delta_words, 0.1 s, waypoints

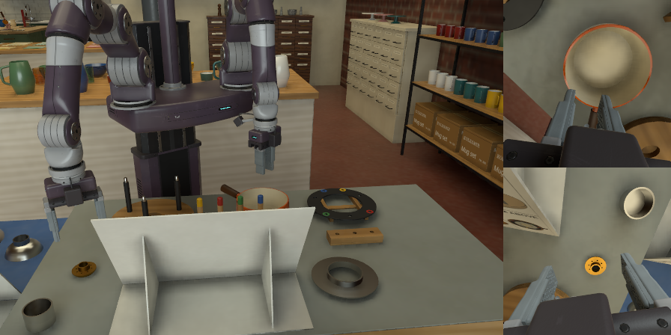R -377 469 789, 1 100 2, -89 1 -46, 84. L 36 476 1145, 0 100 1, -64 0 -76, 31. Base. Camera 645, 0 38 92, 100 1 0

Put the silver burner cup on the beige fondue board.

R left 29 down 29 near 39 tipnear 1 cw 3 L down 1 tipaway 0 B500500501
